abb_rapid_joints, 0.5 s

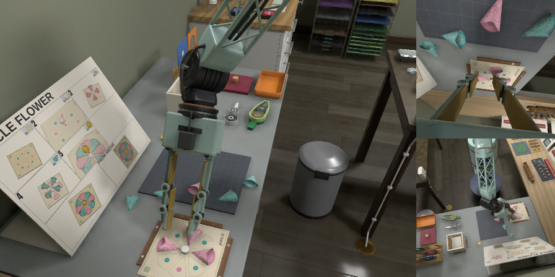R joints 6 52 96 -130 -49 45, 850 108 41, 0 58 -82, -100 0 1, 46. Torso joints 152. Camera 656 559 666, 22 -75 -62, -96 -28 1
MoveAbsJ [6.0,52.2,96.1,-130.3,-48.7,44.7], vmax, fine, tool0;
g_MoveTo 46.0;
Set_torso [152.3];

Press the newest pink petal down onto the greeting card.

MoveAbsJ [7.0,51.0,96.6,-129.4,-49.8,44.2], vmax, fine, tool0;
